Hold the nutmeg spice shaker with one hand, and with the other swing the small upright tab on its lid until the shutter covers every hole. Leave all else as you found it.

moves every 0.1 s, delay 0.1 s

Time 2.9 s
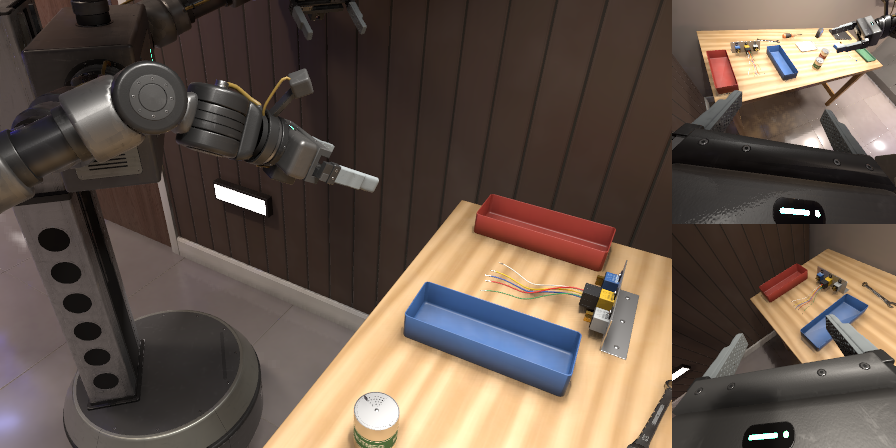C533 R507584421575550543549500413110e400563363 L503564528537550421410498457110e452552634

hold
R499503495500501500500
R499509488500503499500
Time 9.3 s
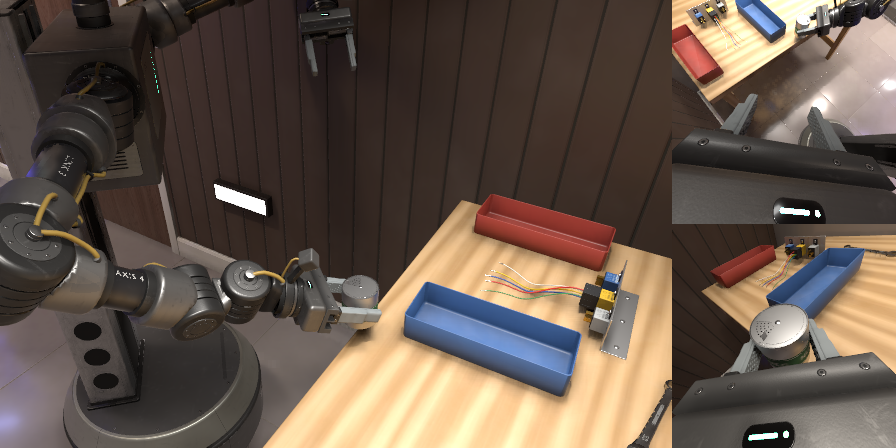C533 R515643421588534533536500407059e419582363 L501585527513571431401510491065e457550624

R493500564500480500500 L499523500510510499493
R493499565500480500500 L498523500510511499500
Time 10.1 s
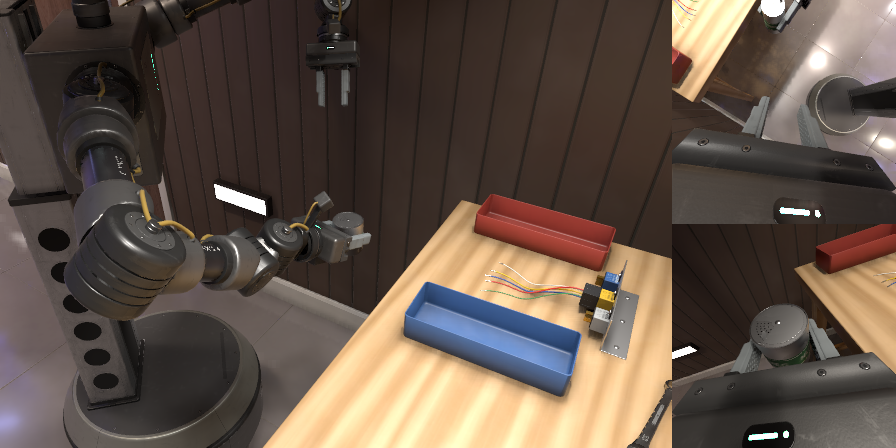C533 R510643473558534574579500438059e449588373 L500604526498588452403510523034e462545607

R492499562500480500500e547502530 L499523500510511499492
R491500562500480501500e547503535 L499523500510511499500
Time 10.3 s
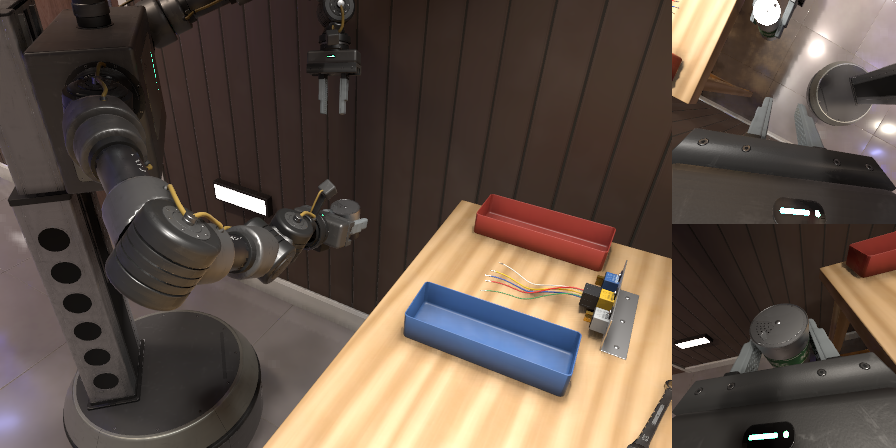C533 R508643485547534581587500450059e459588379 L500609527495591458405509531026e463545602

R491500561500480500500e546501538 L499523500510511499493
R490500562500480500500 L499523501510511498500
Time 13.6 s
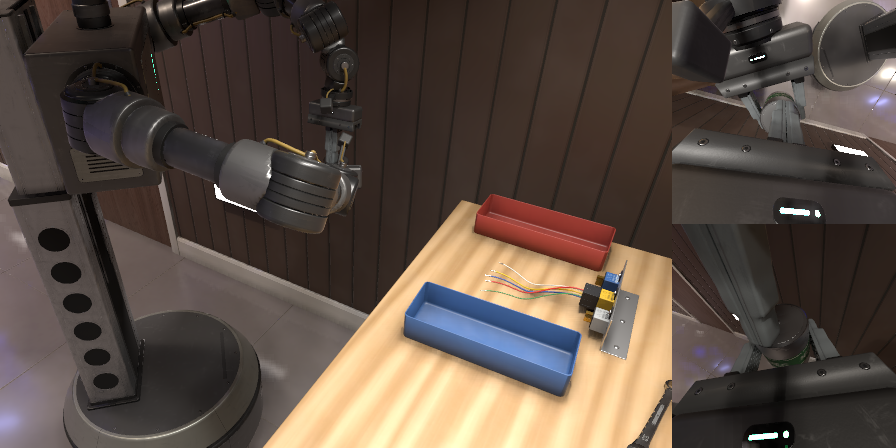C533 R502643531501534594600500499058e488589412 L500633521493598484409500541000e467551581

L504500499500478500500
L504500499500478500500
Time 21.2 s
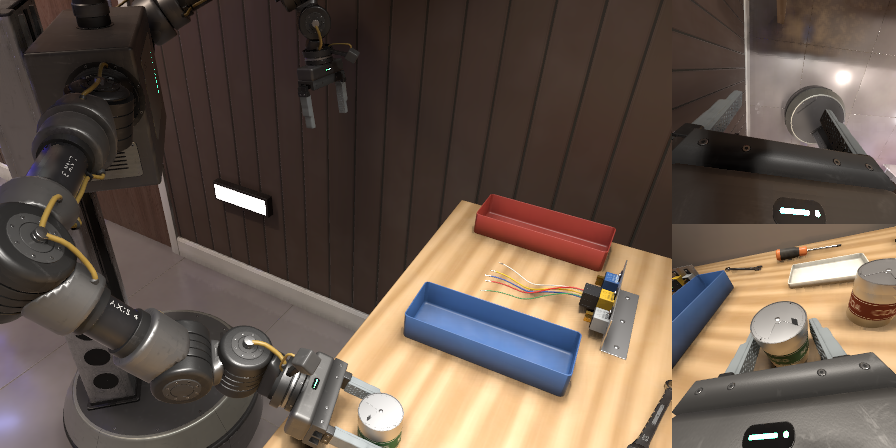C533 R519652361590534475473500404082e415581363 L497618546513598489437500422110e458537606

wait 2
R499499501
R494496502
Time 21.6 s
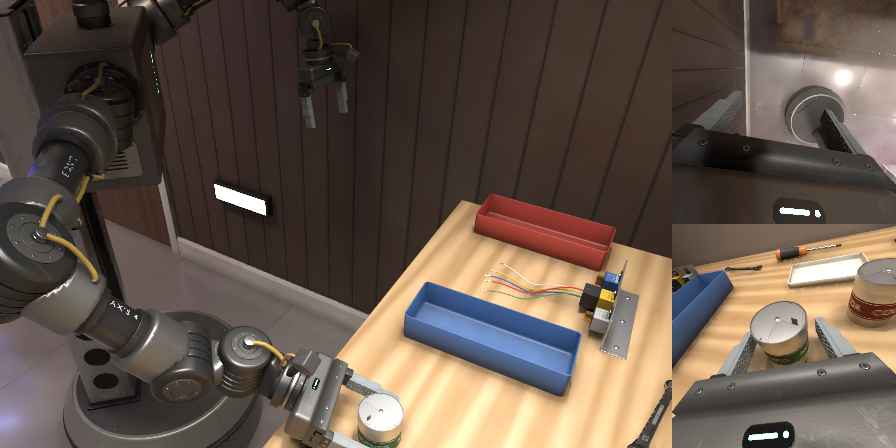C533 R519652361590534475473500404083e415581363 L497618546513598489437500422110e458537606

R487492504500500500505
R476483506
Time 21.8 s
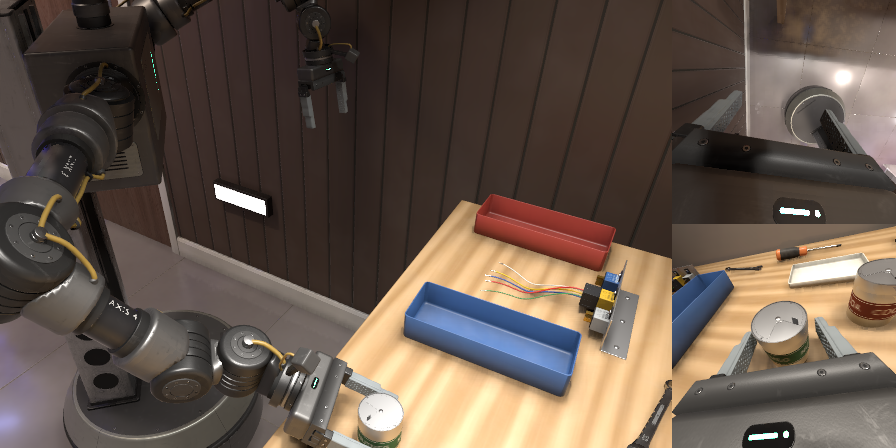C533 R517651361590534475473500404083e413580362 L498618546513599489437500422110e458537606

R469474508500500500521
R464465509
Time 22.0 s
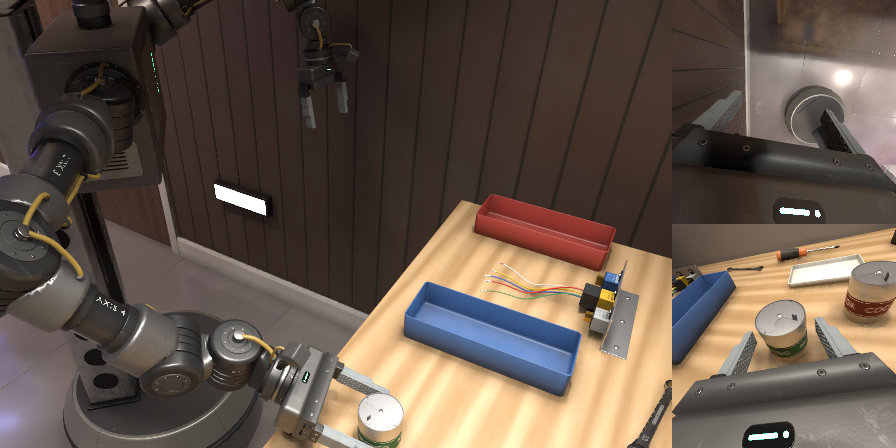C533 R512647362590535475473500404094e405578362 L498618546513599489437500422110e458537606

R465460510500500500509
R472465508
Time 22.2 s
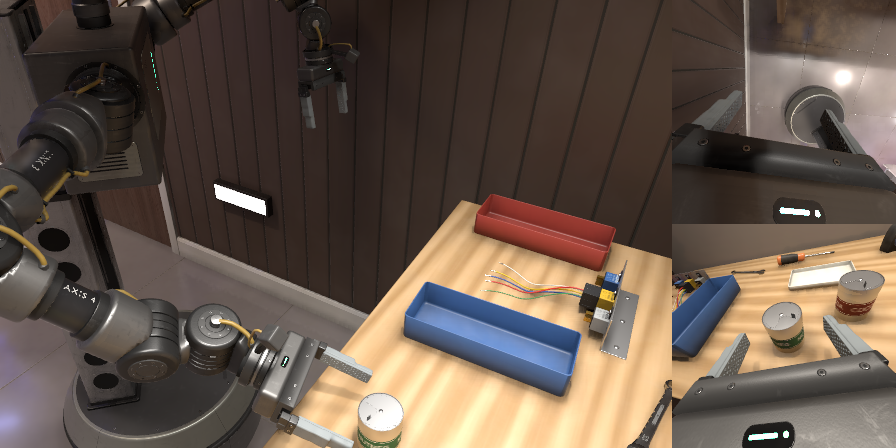C533 R505640364590535474473500404109e395574363 L497618546513599489437500422110e458537606

R481475506
R491487503500499499500
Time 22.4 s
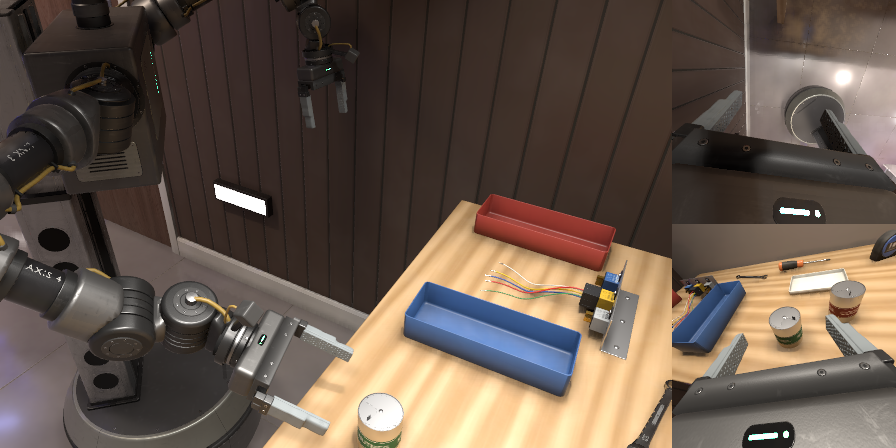C533 R501635366590535474473500404110e391572363 L497618546513598489437500422110e458537606

R497495501
hold
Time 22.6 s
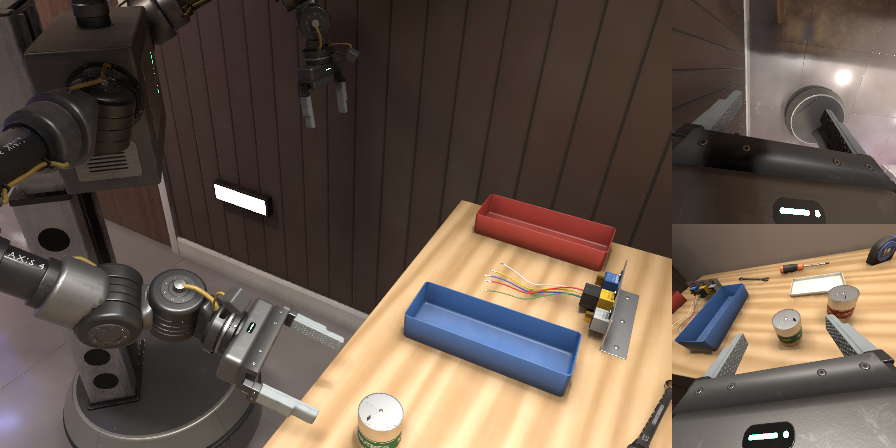C533 R498631366591534475473500404110e387570364 L497618546513598489437500422110e458537606

R500500500500500500500
hold
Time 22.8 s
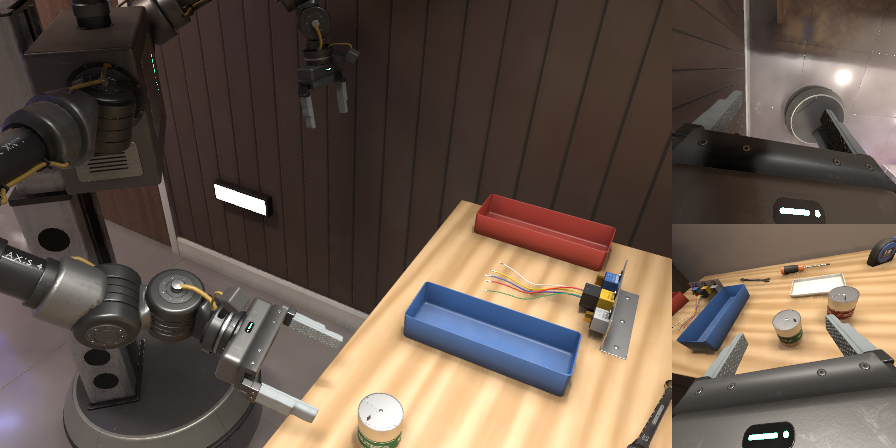C533 R498631366591534475473500404110e387570364 L497618546513599489437500422110e458537606

hold
hold
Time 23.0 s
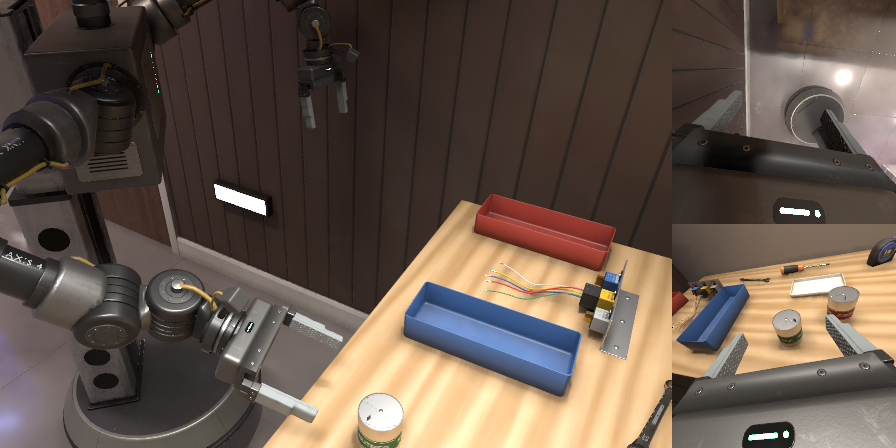C533 R498631366591534475473500404110e387570364 L497618546513598489437500422110e458537606

hold
hold
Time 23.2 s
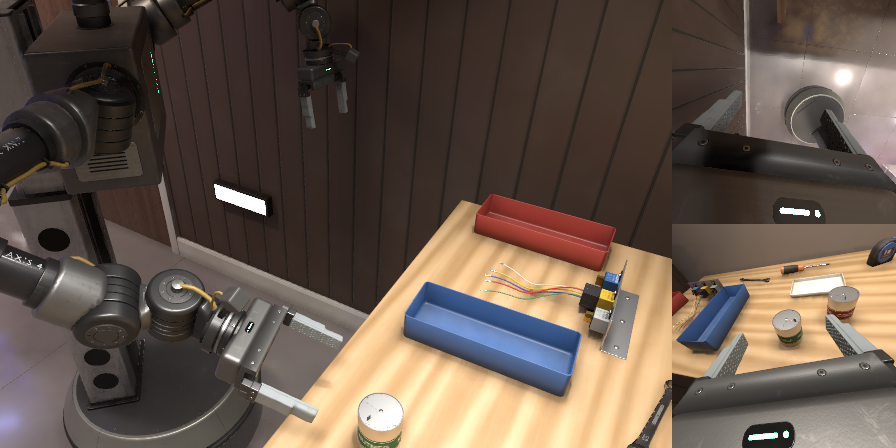C533 R498631366591534475473500404110e387570364 L497618546513598489437500422110e458537606

hold
hold
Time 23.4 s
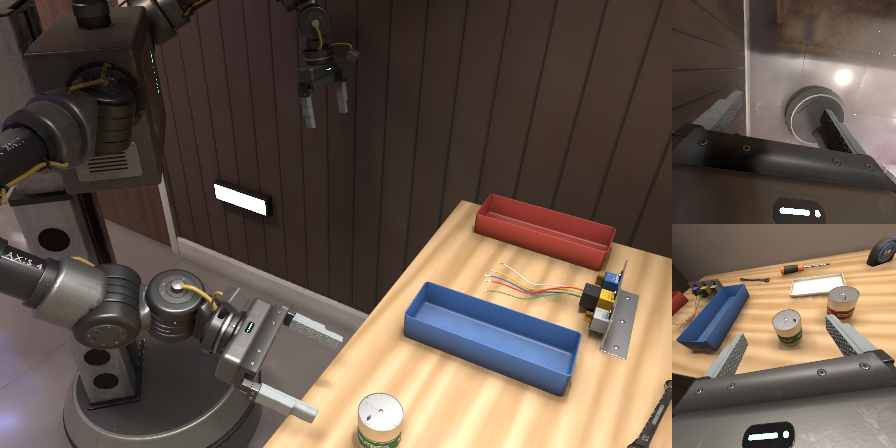C533 R498631366591534475473500404110e387570364 L497618546513598489437500422110e458537606

done
